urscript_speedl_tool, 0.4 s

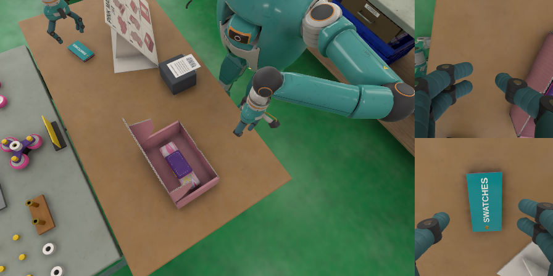R -519 787 807, -1 100 -1, 64 1 77, 75, tips 0 -47 145, 12 45 146, -12 45 146. L 157 723 362, -6 100 -5, -68 -7 -73, 24, tips 0 21 145, 12 -20 146, -12 -20 147. Base. Camera 1678, 5 91 41, 100 -5 0

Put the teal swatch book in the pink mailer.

speedl(in_tool([-0.020, 0.005, 0.140, 0.00, 0.00, 0.00]), a=5) # right
rq_move(102) # right
set_thumb([0.000, 0.000, 0.000]) # right
set_index([0.000, 0.000, 0.000]) # right
set_middle([0.000, 0.000, 0.000]) # right
speedl(in_tool([0.000, 0.000, 0.000, 0.00, 0.00, 0.00]), a=5) # left
rq_move(205) # left
set_thumb([0.000, 0.000, 0.000]) # left
set_index([0.000, 0.000, 0.000]) # left
set_middle([0.000, 0.000, 0.000]) # left
set_base([0.000, 0.000, 0.000])
